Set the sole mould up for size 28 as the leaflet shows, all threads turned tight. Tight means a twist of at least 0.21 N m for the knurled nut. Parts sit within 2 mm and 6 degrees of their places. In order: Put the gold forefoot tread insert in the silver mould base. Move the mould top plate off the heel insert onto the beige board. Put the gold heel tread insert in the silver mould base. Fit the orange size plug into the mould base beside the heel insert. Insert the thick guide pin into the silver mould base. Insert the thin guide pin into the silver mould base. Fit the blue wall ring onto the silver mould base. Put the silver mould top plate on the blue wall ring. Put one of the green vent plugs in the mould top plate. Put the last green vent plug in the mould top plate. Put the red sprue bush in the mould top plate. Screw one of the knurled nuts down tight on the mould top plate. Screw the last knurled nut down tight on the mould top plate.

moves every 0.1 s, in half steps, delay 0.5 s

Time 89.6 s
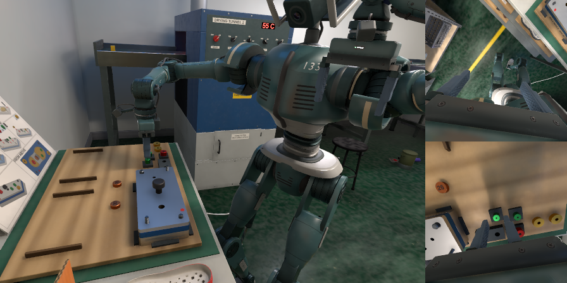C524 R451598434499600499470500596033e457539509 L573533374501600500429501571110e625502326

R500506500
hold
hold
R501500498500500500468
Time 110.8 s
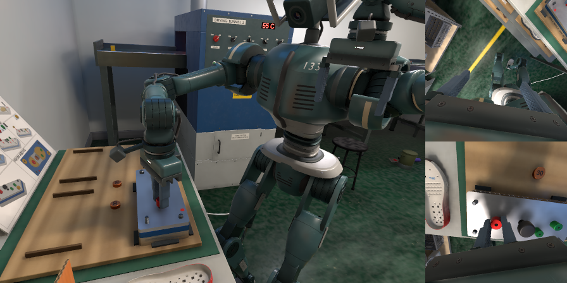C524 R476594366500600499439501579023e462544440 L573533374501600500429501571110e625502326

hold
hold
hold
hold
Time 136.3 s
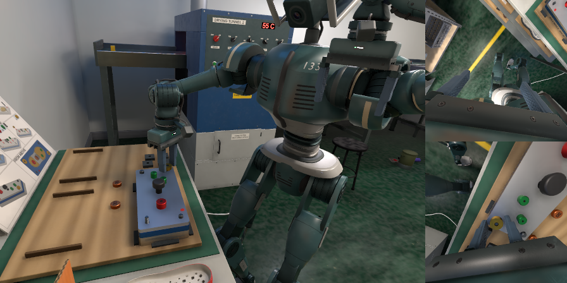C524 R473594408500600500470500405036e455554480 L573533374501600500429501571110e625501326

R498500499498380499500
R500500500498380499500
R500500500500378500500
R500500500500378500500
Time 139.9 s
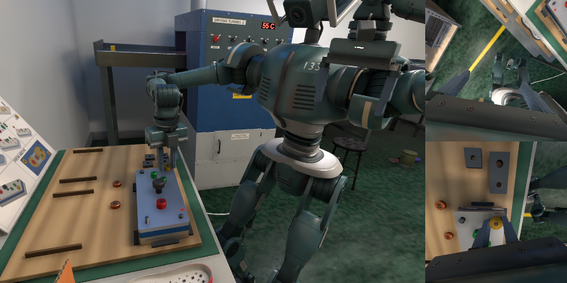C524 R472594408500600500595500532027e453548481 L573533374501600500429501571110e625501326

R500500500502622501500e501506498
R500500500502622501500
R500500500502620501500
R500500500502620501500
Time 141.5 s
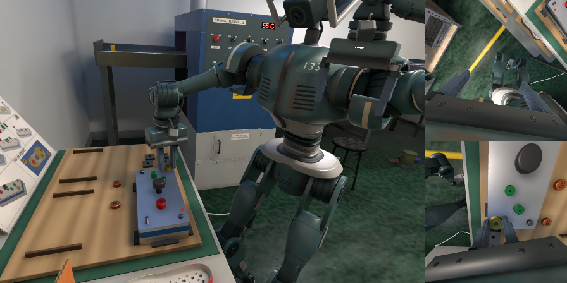C524 R472595408500600499417500445027e456557480 L573533374501600500429501571110e625502326

R498500499498380499500
R500500500498378499500
R500498500498378499500
R500500500500378500500
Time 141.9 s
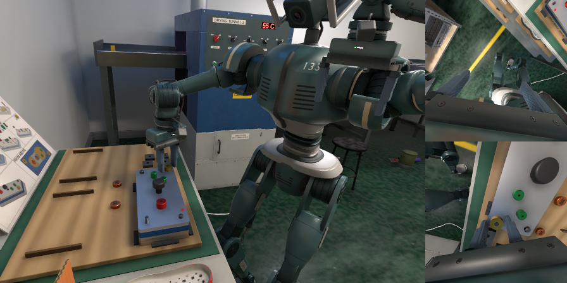C524 R473595408500600500450500413036e455555480 L573533374501600500429501571110e625502326

R500500500500380500500
R500500500501380498500
R500500500501378498500
R500500500498378499500
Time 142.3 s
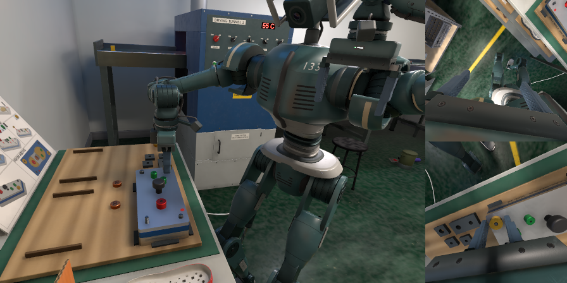C524 R473594408500600500537500407036e454552480 L573533374501600500429501571110e625502326

R500500500498380499500
R500500500500380500500
R500500500500380500500
R500500500500378497500e496482502
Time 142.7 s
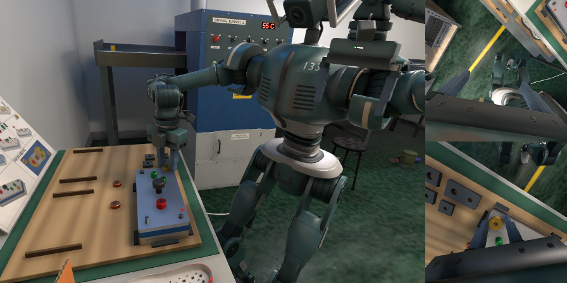C524 R472594408500600500595500470036e453550480 L573533374501600500429501571110e625502326

R500500500500378497500
R500500500500380500500
R500500500500378500500
R500500500500378500500
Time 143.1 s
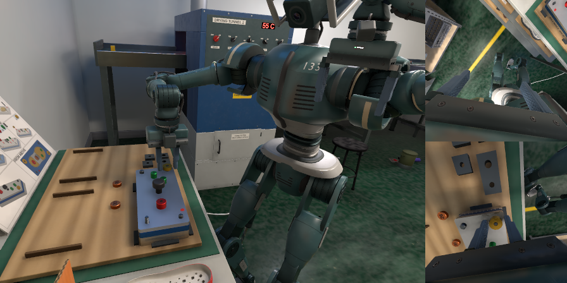C524 R473594408500600500584501555036e453548480 L573533374501600500429501571110e625502326

R500500500498380499500
R500500500500380497500
R500500500501378498500
R500500500500380500500
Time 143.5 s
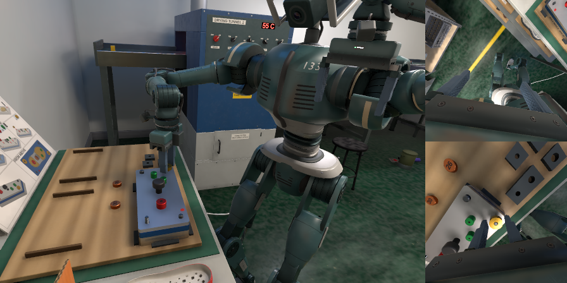C524 R473595408500600500510500600036e452545480 L573533374501600500429501571110e625501326

R500500500500380500500
R500500500500394500478
R500500500500474500500
R500500500500562500500
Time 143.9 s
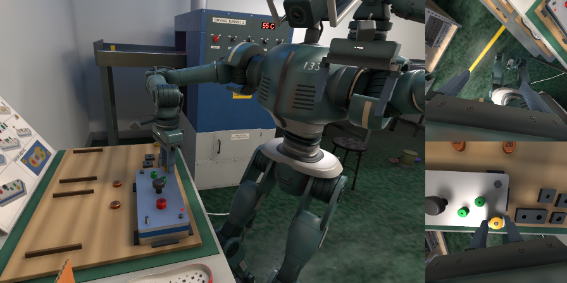C524 R473595408501600499429501570036e452543481 L573533374501600500429501571110e625501326

R500500500500604500500
R500500500500612500500e500500500
R500500500500614500500
R500500500500614500500
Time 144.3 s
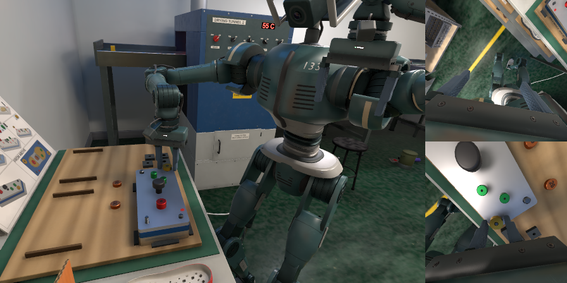C524 R472595408500600500400500501028e452542480 L573533374501600500429501571110e625501326

R500500500502612501500
R500500500502612501500
R500500500502612501500
R500500500502614501500
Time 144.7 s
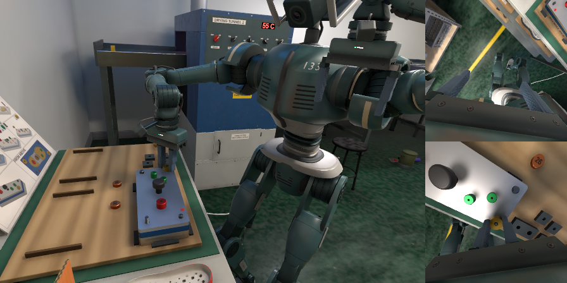C524 R472595408500600499426501568026e452543481 L573533374501600500429501571110e625502326

R500500500500614500500
R500500500500614500500
R500500500502612501500
R500500500502612501500
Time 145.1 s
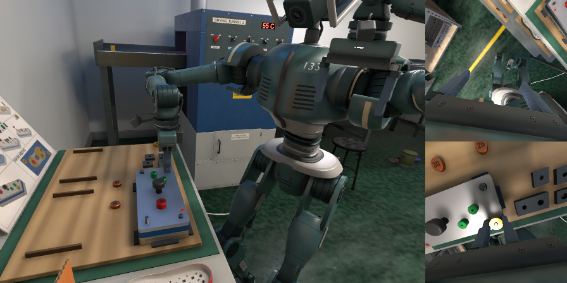C524 R472595408500600500500500600026e452545481 L573532374501600500429501571110e625502326

R500500500500612503500
R500500500499612502500
R500500500499614502500
R500500500502616501500
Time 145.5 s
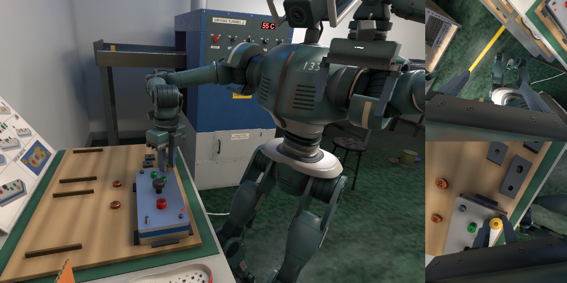C524 R472595408500600500574500567026e453547480 L573533374501600500429501571110e625502326

R500500500502616501500e501506498
R502500501500614500500
R502500501500612500500
R500500500502606501500
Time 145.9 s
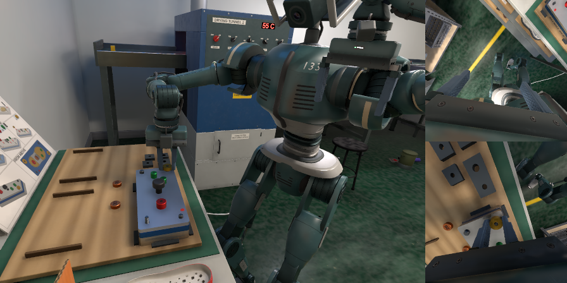C524 R472595408500600499600500492028e453550481 L573533374501600500429501571110e625502326

R498500499502570501500
hold
hold
hold
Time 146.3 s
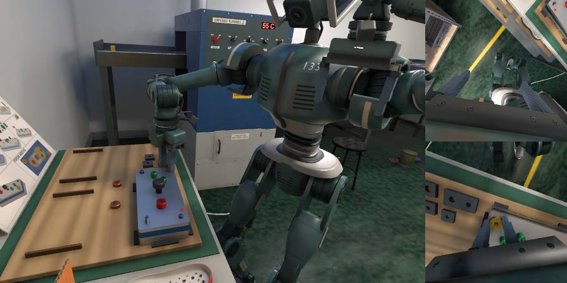C524 R473595408501600500561499420028e454552480 L573533374501600500429501571110e625502326

R500500500500530500500
R500500500500560500500
R502500501502574501500
R503500500502572501500
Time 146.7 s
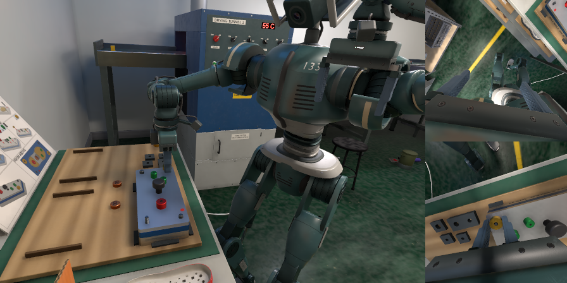C524 R472595408501600500524500403026e454553480 L573533374501600500429501571110e625502326

R500500500502546501500
R500500500500518500500
hold
hold
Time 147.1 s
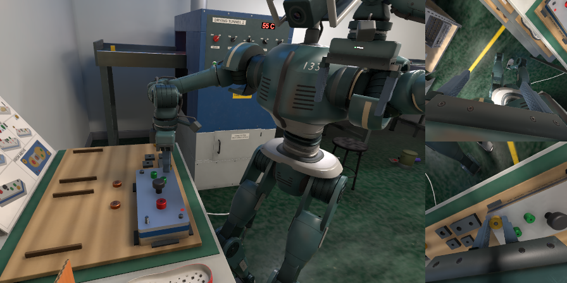C524 R472595408501600499497499400027e455554480 L573533374501600500429501571110e625502326

R500500500500532500500
R500500500500562500500
R500500500502574501500
R499500502502570501500
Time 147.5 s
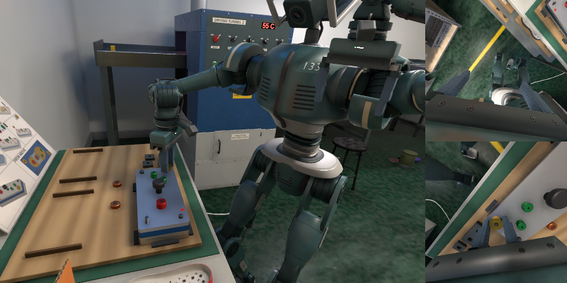C524 R473595408501600500470500405027e455555480 L573533374501600500429501571110e625502326

R500500500500544500500
R500500500500518500500
hold
hold
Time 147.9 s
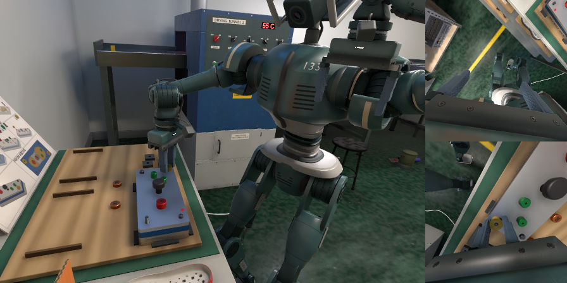C524 R473595408501600499444500417027e456556480 L573533374501600500429501571110e625502326

R500500500500502500510
hold
hold
hold
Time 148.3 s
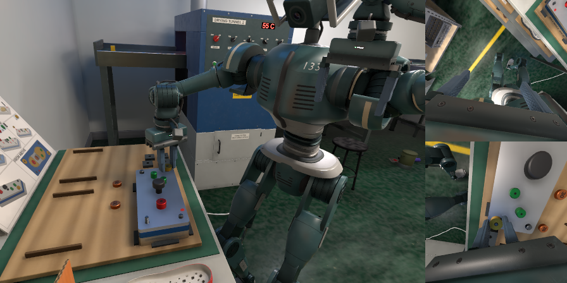C524 R472595408500600499425500434027e456557480 L573533374501600500429501571110e625502326

hold
hold
R500488500500500500506
R499474504500498500500e494482498
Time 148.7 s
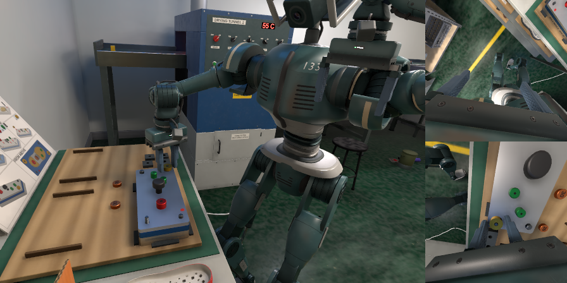C524 R472595408500600499424500434037e456557480 L573533374501600500429501571110e625502326

R493462524500482500500e487458522
R482462549500462500500e487452552
R474474570500444500500e496458578
R472488581501430498500
R472496583501422498500
R474500577500420500500
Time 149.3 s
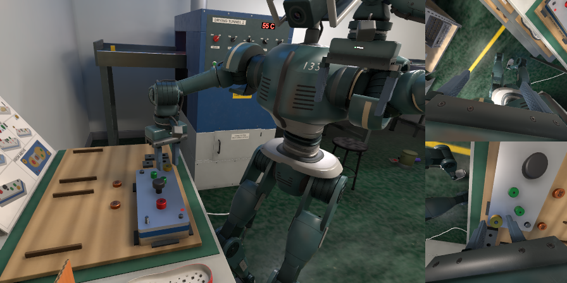C524 R472591409500600499426500433043e454553481 L573532374501600500429501571110e625501326

R475500573500420500500
R474500570500422500500
R477500570501422498500
R477500570501420498500
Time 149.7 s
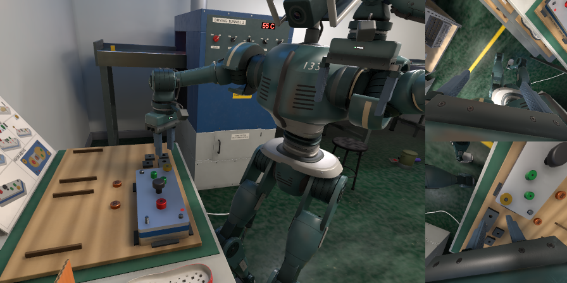C524 R467586424500600500462500408043e455544500 L573533374501600500429501571110e625501326

R477500570500420500500
R474500570500420500500
R476502571500420500500
R474506575498422499500
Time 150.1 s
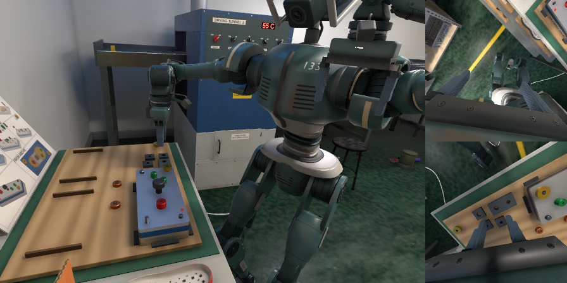C524 R462586440500600500519500402043e461537517 L573533374501600500429500571110e625501326

R475518576500424500500
R475528573500426500500
R482540553501440498500
R490546532500456500500
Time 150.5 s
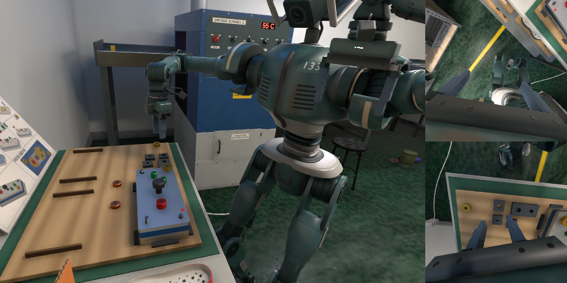C524 R456586455500600500570500429043e470527530 L573533374501600500429500571110e625501326

R496540512500474500500
R499526504
R500512500
R500506500
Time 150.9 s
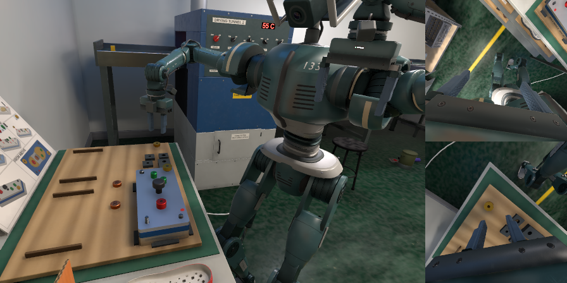C524 R451591470500600499597500475043e479518538 L573533374501600500429501571110e625501326

hold
R500502500
hold
hold
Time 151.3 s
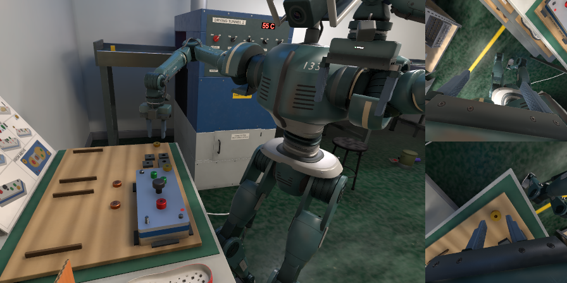C524 R450598473500600500600500491043e479518538 L573533374501600500429501571110e625501326

hold
R500508500500492500500
R498518499500484500500
R498526499500482500500
R500530500499482502500
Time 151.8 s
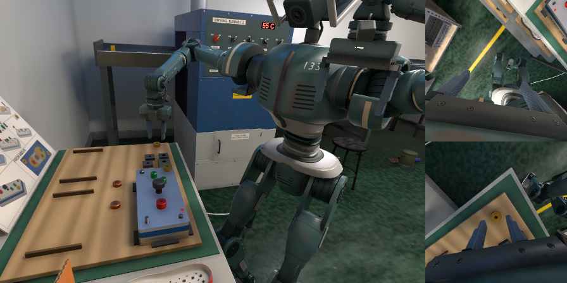C524 R450599473500600500600500490043e479518538 L573533374501600500429501571110e625501326

R500526500
R500518500
R500508500
R500504500500500500500
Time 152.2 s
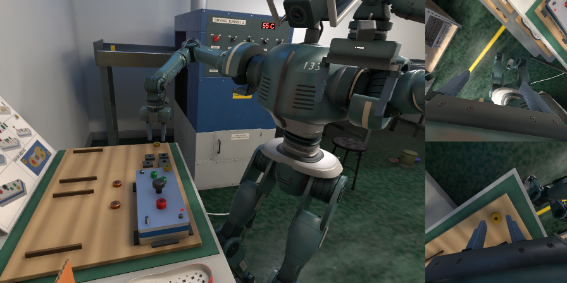C524 R450602473500600500600500499043e478519537 L573533374501600500429501571110e625501326

hold
R500500500500500500460
R500500500500500500460
R500500500500500500461
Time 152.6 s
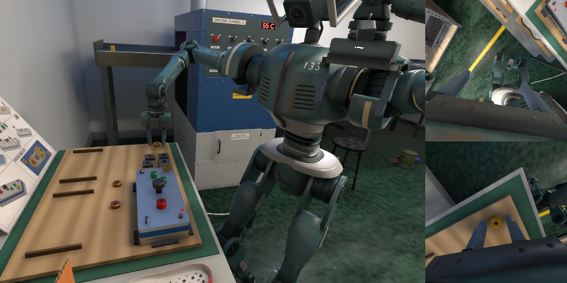C524 R450606473499600499600501504043e477520536 L573533374501600500429501571110e625501326

hold
hold
hold
hold
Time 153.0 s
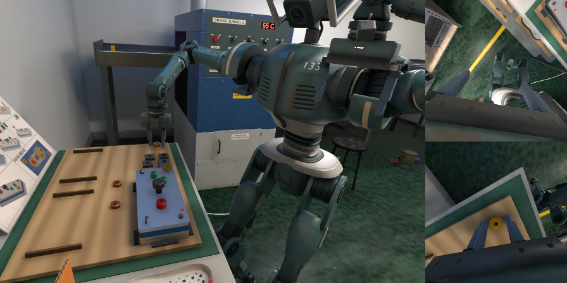C524 R450607473499600499600501504031e477520536 L573533374501600500429501571110e625501326

hold
R498486499500498500500
R500466497500496500500
R500438493500482500500
R504416483500468500500
R507412459500456500500
R510424434500448500500
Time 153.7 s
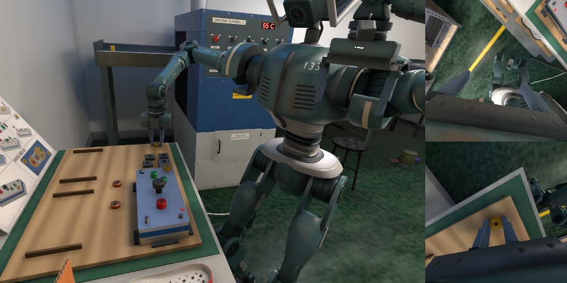C524 R450606473499600499600501504026e477520536 L573533374501600500429501571110e625501326

R514452412501442498500
R516476398501438498500
R519492391500434500500
R520500389499432502500e437570399
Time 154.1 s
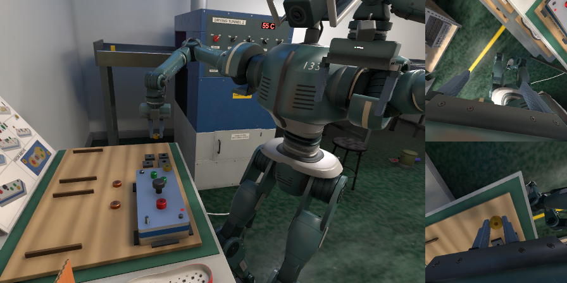C524 R450592470499600499598501521026e478518537 L573532374501600500429501571110e625501326

R519502391499430502500e447558391
R519500391500428500500e456544390
R519500391500426500500e466538382
R518500392500428500500e476530389
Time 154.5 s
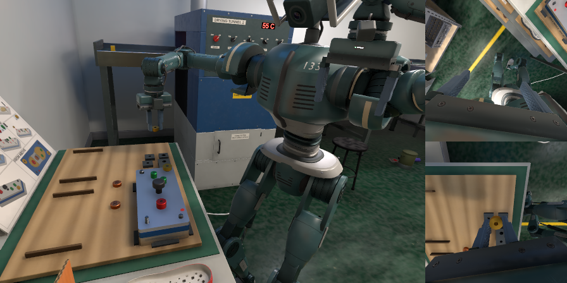C524 R454583451500600499579501561026e464534523 L573533374501600500429501571110e625501326

R518500395498428499500e484510392
R520500394498426499500e487490397
R520500394499428502500
R518500392499428502500
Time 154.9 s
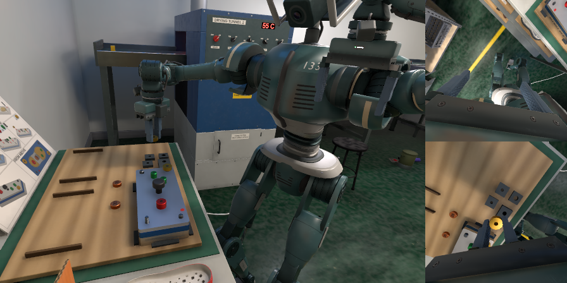C524 R458583427499600499538501593026e455544498 L573533374501600500429501571110e625501326

R519500391498430499500
R519500391498432499500
R519500391497436500500
R519500391497440500500
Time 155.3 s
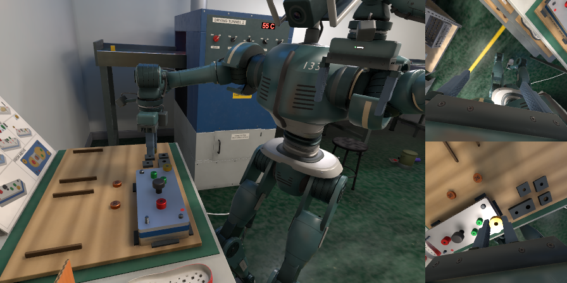C524 R462583404500600499484501599026e452544475 L573533374501600500429501571110e625501326

R520502394500444500500
R518504400500450500500
R514510414497462500500
R509516435497472500500
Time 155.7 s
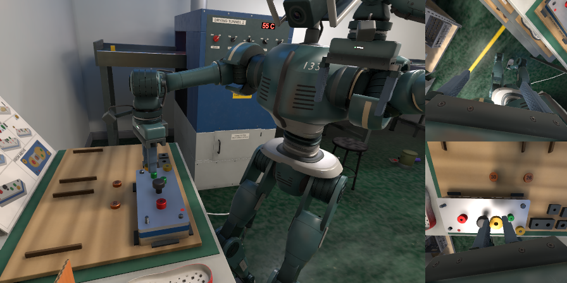C524 R466583381500600499437501578026e456543452 L573532374501600500429501571110e625501326

R504520463497484500500
R501522488
R500516500
R499508502
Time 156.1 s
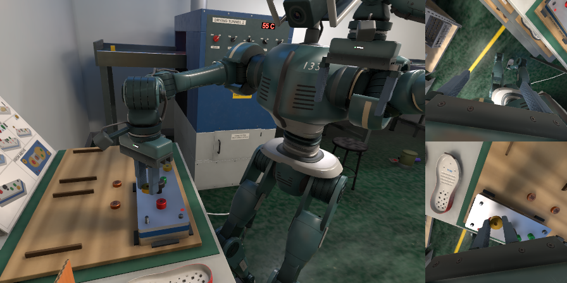C524 R470583359501600500412501548026e466539432 L573533374501600500429501571110e625501326

hold
hold
R500500500
hold
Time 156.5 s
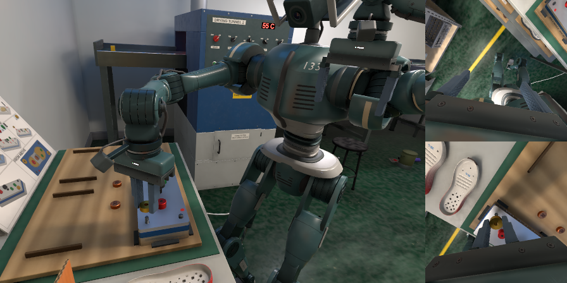C524 R471587352500600498408501539026e470540428 L573533374501600500429501571110e625501326

hold
R500504500503500500500
R500508500
R500510500
R500510500
R500508500
R500508500
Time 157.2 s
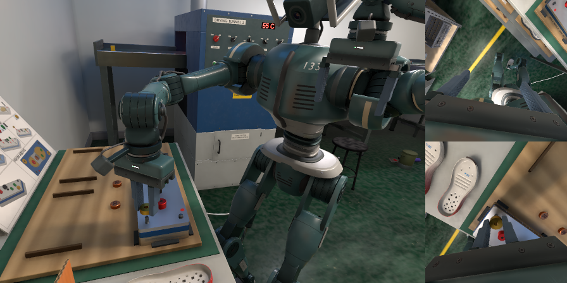C524 R471588352500600498408501539026e470540428 L573533374501600500429501571110e625501326

R500508500
R500508500
hold
R501502498
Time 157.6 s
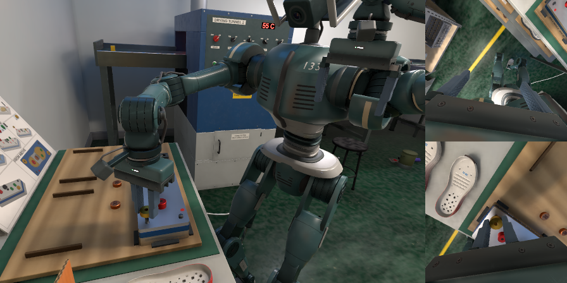C524 R471590352501600499408501539026e470541428 L573533374501600500429501571110e625501326

hold
R500500500
hold
R500504500
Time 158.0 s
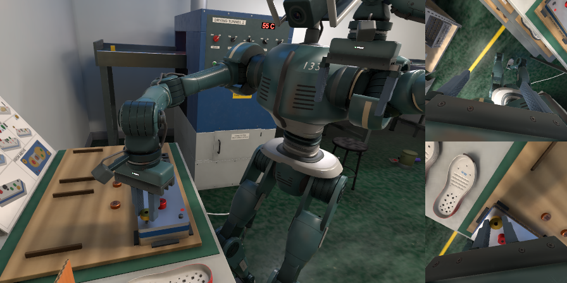C524 R471592352501600500408501539026e470541428 L573533374501600500429501571110e625501326

R500508500
R500508500
R500506500500508500500
R501504498500548500500
R501504498500590500500
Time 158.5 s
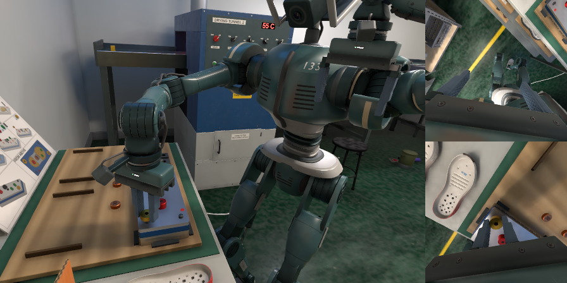C524 R471592352501600499408501539026e470542428 L573533374501600500429501571110e625501326

R500504500500612500500
R500504500500616500500e504518501
R501504498502618501500
R501502498502618501500
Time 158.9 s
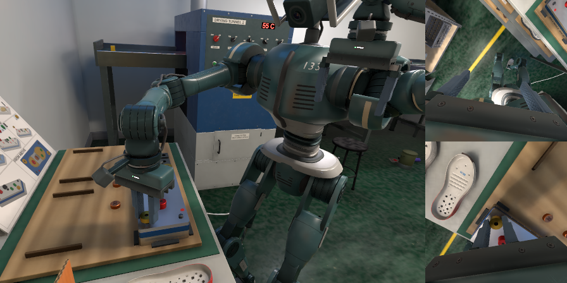C524 R471593352500600499411501545026e471542427 L573532374501600500429501571110e625501326

R501502498500618500500
R501502498500618500500
R501502498502618501500
R501502498502618501500
